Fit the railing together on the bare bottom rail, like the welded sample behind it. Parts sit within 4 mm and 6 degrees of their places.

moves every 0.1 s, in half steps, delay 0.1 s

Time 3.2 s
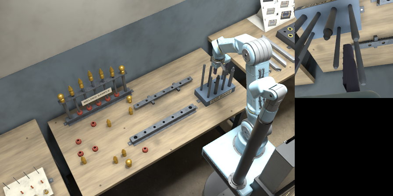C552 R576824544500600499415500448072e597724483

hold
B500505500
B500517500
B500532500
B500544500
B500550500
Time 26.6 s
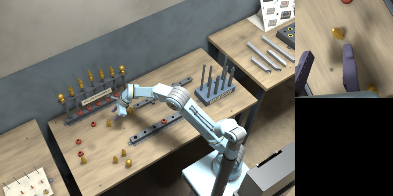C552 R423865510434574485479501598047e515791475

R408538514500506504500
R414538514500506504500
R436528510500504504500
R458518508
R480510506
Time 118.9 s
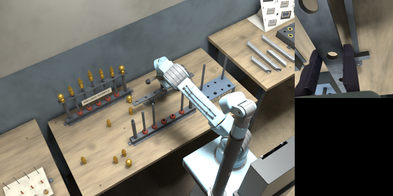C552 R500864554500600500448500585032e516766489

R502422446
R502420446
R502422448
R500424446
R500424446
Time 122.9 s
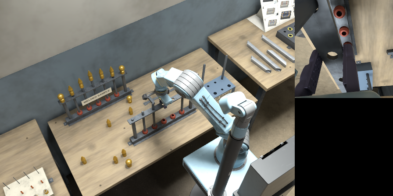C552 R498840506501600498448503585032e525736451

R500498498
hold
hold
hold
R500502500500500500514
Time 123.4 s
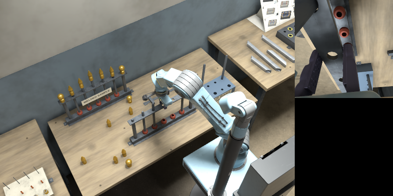C552 R498841506501600498448503585032e525736452

hold
hold
hold
R500494502
R498482506
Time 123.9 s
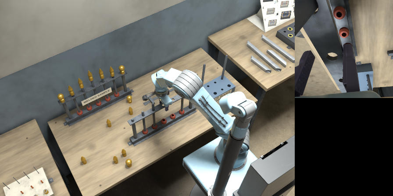C552 R498842506501600498448502585046e524737452

R496468508502500500500
R496454506
R492452506500500502500
R480468510498500506500
R464488522494500514503
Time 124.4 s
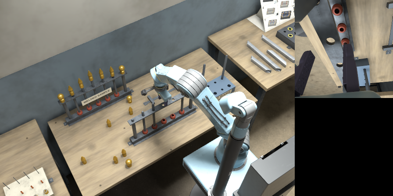C552 R496832508500600498448501585046e528734450

R446502530488500522500
R440514536484500526500
R442528534484500530500
R452538530482500532500
R458542528482500532500
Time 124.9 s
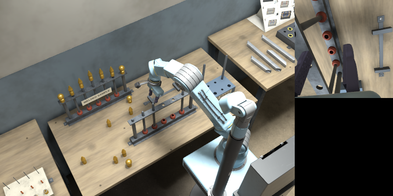C552 R482835516477596486448500585049e526738462

R460550530482500532500
R462554530482500530500
R468552528484500526500
R474542522490500518500
R484526514496500510500e490530526
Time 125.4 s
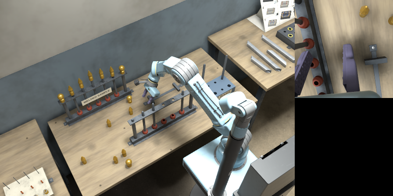C552 R472848524454584471448501585049e525750482

R492512504498500504500
R498504500
hold
hold
hold
R500502500e498496504
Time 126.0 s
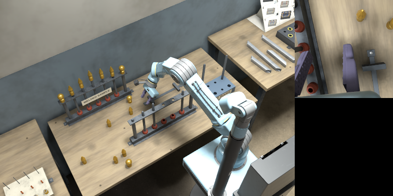C552 R470851525451582470448500585049e523754486

Re494492506
Re492490508
Re492488512
Re492486514
Re490484512
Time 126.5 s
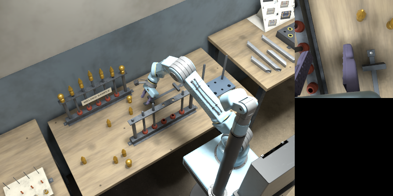C552 R470851525451582470448500585049e522752488

Re490486512
R500500500e494488510
Re496490508
R500498500e496492506
hold
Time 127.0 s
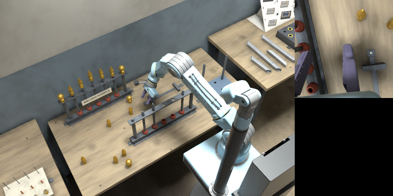C552 R470851525451582470448500585049e520749491

hold
hold
hold
R490512518498504504500
R480524538496510508500
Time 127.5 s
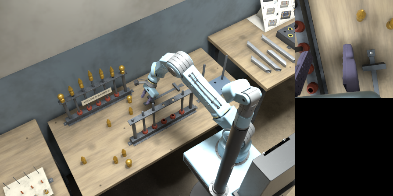C552 R470851525451582470448500586049e519748491

R470536556492518514500
R462540564490524520500
R462542568490526524500
R464540566492526526500
R464538568494526526500
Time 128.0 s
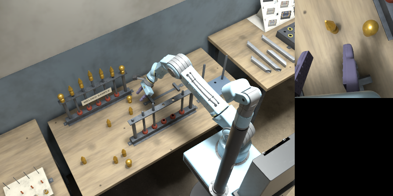C552 R461861541433570475466501594049e520764503

R462540568494526524500
R470534556496518516500
R480522538498510510500
R490512520500506506500
hold
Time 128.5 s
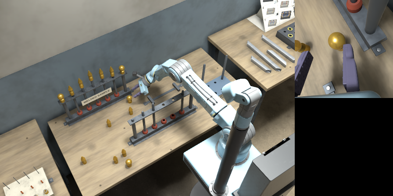C552 R453870555420558485481500598049e522782512

R498498500
hold
R500502500
R496518498
R492538498
R488552496
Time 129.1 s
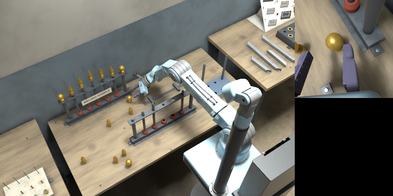C552 R453871556419557485482500598049e522784513

R486552496
R482550492
R478544490
R478532490
R482522492
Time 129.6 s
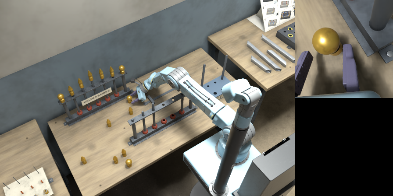C552 R448885554419557485482500598049e520798513

R486514492e486514490
R490508494
R494504496
hold
hold
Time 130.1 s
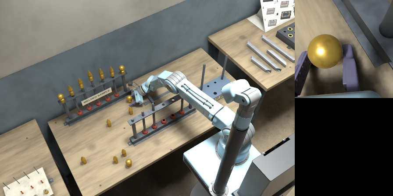C552 R444889552419557485482500598049e518802511

R500500500500500500460
R500498500500500500460
R500498500500500500460
R500500500500500500461
hold
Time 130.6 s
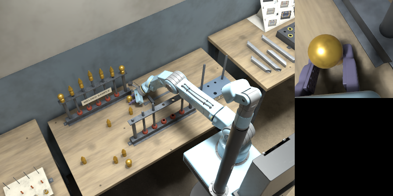C552 R444889552419557485482500598027e518802511

hold
R502498500
R508486498
R516468496
R536448492
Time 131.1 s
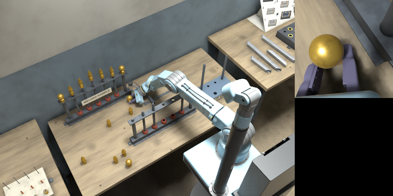C552 R445888552420558485482500598027e518800511

R556436488
R572430484500502500500
R576430482
R578428482498502500500
R578428482498502500500
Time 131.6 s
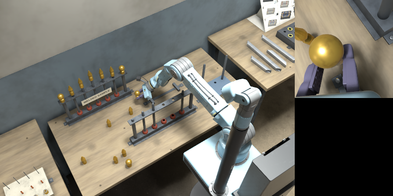C552 R461871548419558487483499599027e525776513

R578428482500502500500
R578430482500502500500
R578430482498502500500
R580428482498502500500
R580430484500502500500
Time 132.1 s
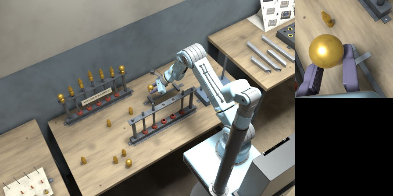C552 R482852543419557489486500599027e539752510

R580430486500504500500
R580430486e548434470
R582430486500502500500
R582434484
R586442482498502500500
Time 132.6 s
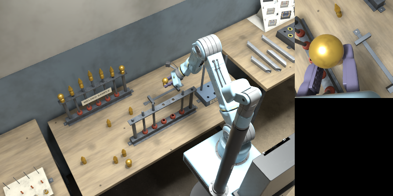C552 R504833539419558491489500599027e553733502

R590454482498504500500
R592466482
R594484478
R592504476500502500500
R590520476
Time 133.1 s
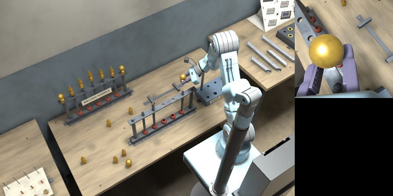C552 R529822534418557492491500600027e568723496

R586528476
R566524482
R544516488
R522508494
hold
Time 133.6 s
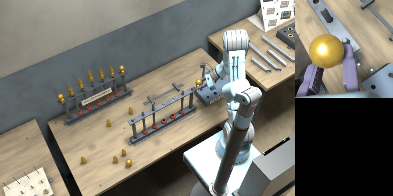C552 R548828528418557493492500600027e579724499

R500500500
hold
R496500500
R480502506
R464506512
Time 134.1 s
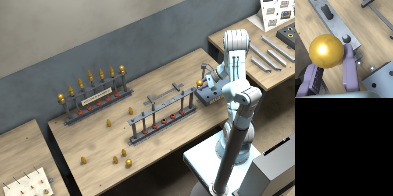C552 R548828528418557493492500600027e579724500

R460510514
R466510510
R478510506
R490512504
R498512502
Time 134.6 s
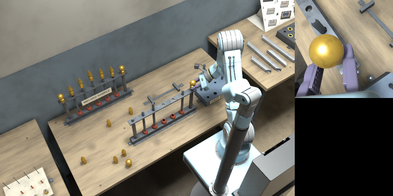C552 R540831531418557493492500600027e574727502

R502510500
R502512500
R502514500
R500516500
R500514498
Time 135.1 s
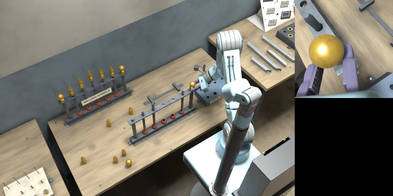C552 R540835531418557493492500600027e573730505

R500508500
hold
R500504500
R500504500500502500500
hold
hold
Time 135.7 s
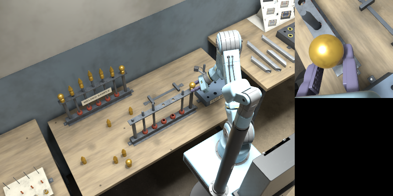C552 R540836531418557494492500600027e573731506

R500504500500498500518
hold
R500502500500500500500
R500500498
R502500500
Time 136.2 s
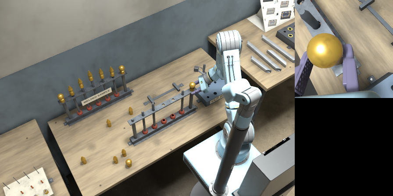C552 R540837531418557494492500600045e573731506

R508492506
R520482510
R530468512
R538458514500500500485
R546458526500498496500
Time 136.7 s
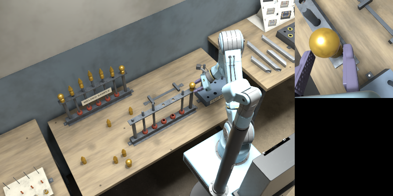C552 R544833533418557494492500600045e576729504

R552460542500496490500
R560462558502494486500
R568462566502492482500
R572468570502492478500
R572476572504492476500
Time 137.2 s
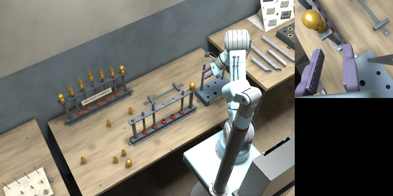C552 R559822545425565490488500599030e581725501

R574486576504490476500
R574500578504490476500
R574508582506492476500
R572510580506492478500
R568510576504492482500
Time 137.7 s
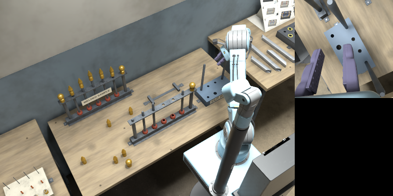C552 R580819567443581487479501598030e584733509

R564510572504494484500
R550510556504496490500
R532506536502498494500
R514502518
hold
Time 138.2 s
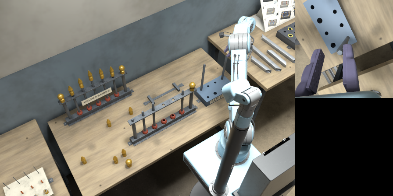C552 R595821583454588487474501596030e590746519

hold
R496518496
R494538494
R496546492
R498544492
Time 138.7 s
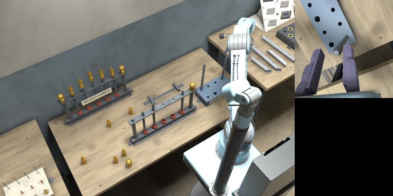C552 R594825583455588487474501597030e590748520

R498538494
R498528496
R500520496
R502514498
hold
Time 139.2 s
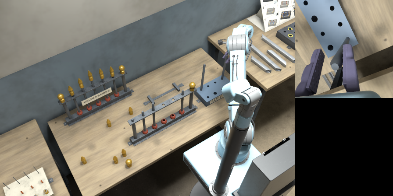C552 R594834582454588487474501597030e590751522

hold
R500500500502500500470
hold
hold
hold
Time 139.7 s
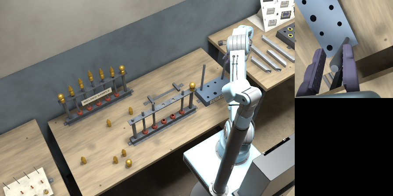C552 R594835582454588488474500597023e590751522

hold
hold
R500496500
R500476500
R500454500
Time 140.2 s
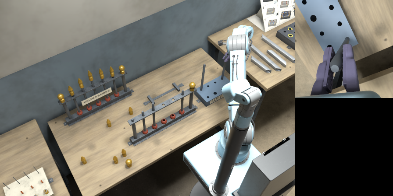C552 R594835582454588487474500596013e590751522

R500440500500500500500
R498440498
R484452494
R466462490
R442464482500498500500
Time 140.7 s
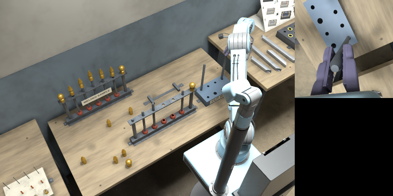C552 R592821581455588487474500597013e589744518

R426460476
R416458472500498500500
R416460472500496500500e448464466
R418460470
R418458466500496502500
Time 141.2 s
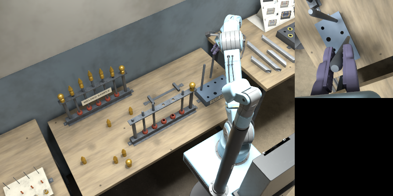C552 R571811574455588486471500596013e577734509

R420456460
R422456458498496500500
R426456456
R428456452500496500500
R428456446500496500500
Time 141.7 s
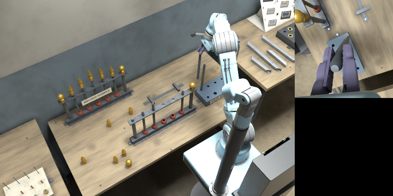C552 R550799563455588485469501595013e567724497

R430458444500496500500
R434460440500496500500
R438462436500496502500
R440464432500496502500
R442466428500496500500
